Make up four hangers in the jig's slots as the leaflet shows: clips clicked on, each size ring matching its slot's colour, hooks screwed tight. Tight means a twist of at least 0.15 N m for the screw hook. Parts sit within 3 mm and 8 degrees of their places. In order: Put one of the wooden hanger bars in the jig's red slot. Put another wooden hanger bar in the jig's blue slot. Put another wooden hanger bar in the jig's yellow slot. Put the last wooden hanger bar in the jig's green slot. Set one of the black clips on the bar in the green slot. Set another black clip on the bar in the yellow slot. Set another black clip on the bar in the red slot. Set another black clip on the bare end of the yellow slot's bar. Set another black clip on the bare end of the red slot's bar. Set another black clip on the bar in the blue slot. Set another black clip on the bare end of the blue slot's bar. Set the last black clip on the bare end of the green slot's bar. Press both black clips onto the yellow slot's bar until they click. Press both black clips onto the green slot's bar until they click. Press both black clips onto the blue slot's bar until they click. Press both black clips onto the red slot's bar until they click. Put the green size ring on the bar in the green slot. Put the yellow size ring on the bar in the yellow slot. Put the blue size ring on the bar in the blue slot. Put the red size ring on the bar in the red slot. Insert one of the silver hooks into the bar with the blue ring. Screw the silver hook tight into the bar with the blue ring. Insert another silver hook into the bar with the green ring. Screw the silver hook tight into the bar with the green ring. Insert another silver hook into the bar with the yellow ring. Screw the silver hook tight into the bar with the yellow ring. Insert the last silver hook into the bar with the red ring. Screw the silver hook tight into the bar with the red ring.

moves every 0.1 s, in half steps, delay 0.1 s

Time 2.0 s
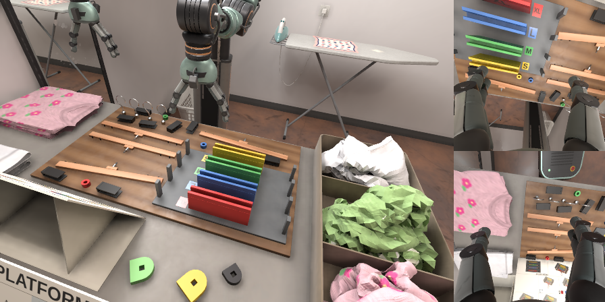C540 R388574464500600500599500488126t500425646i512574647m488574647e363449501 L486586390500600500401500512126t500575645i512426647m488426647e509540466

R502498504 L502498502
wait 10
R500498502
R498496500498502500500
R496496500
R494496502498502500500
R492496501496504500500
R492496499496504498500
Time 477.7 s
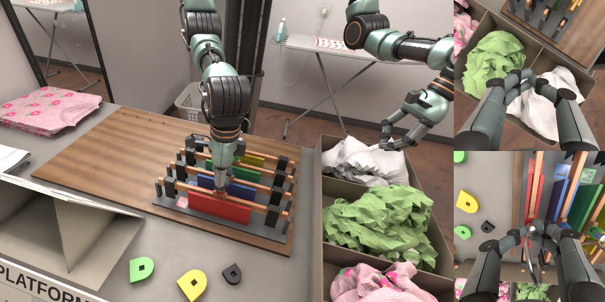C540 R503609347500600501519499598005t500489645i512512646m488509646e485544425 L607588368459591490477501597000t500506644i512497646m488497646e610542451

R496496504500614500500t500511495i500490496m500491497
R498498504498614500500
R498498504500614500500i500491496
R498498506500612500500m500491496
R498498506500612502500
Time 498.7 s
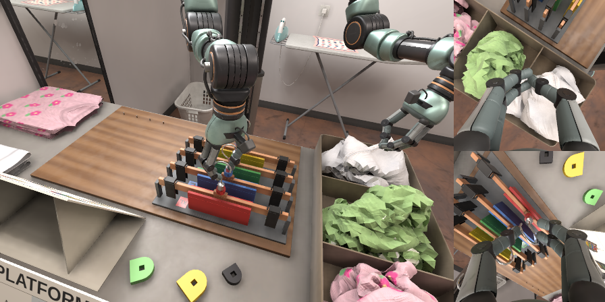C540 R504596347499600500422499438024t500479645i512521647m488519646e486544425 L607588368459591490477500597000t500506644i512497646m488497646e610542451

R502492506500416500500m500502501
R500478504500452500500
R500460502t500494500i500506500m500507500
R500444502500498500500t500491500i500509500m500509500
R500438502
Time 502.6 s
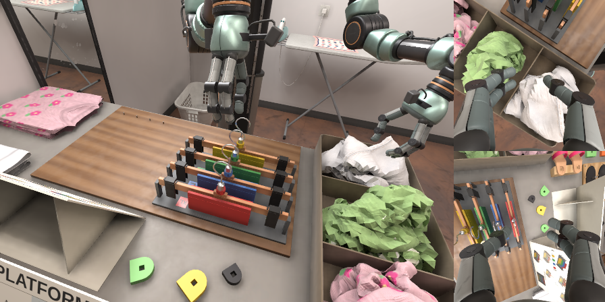C540 R505555343507594467459473413060t500461645i512538647m488538647e486545427 L606588368459591490477501597045t500532645i512470647m488470647e609542451

done
